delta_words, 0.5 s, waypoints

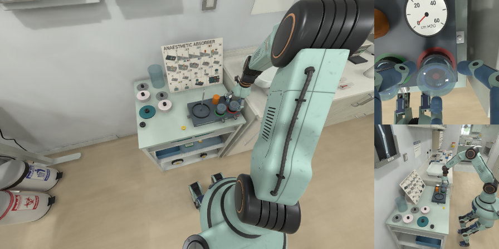R 293 588 505, 0 100 -1, 93 0 -37, 65, tips 0 -40 147, 35 20 147, -35 20 147. Base. Head -20 59. Camera 681, 0 86 52, 100 0 0

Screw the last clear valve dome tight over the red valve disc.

R right 0 ccw 67 tipleft 1 open 1t500500500i501500500m500500500
